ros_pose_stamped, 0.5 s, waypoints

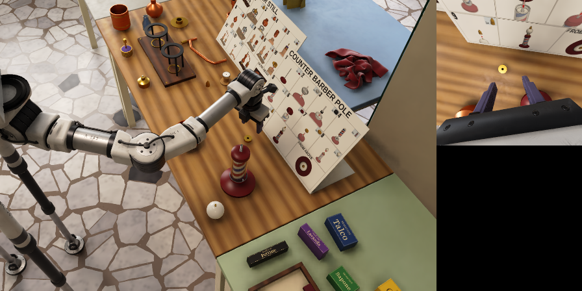R 915 -65 127, 14 7 -99, 46 -89 0, 54. Base. Camera 480 -841 1180, 22 56 -80, 94 -35 2
pose: {position: {x: 0.9146, y: -0.0649, z: 0.1273}, orientation: {x: -0.969, y: -0.236, z: -0.077, w: 0.017}}
gripper: {position: 0.0540}
base: {forward: 0.0000, left: 0.0000, turn_left: 0.000}

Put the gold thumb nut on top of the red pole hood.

pose: {position: {x: 0.9211, y: -0.0360, z: 0.0705}, orientation: {x: -0.948, y: -0.319, z: -0.003, w: -0.005}}
base: {forward: 0.0000, left: -0.0001, turn_left: 0.000}
